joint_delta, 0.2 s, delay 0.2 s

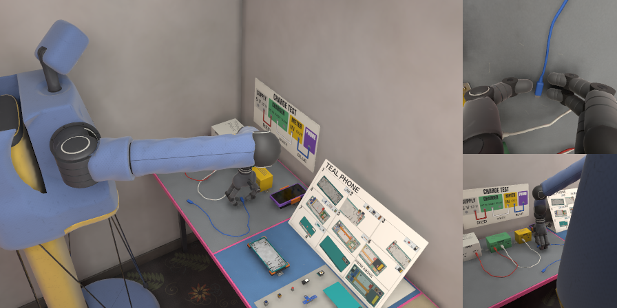R joints 93 21 -121 98 -60 1 -14, 713 -61 3, -5 0 -100, -100 0 5, 24, tips 0 -24 158, 15 22 160, -15 23 160. Torso joints 749. Camera 68 -1416 1447, 31 72 -62, 92 -40 0

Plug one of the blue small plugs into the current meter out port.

R500500500499500501500490t500505501i500495500m500495500
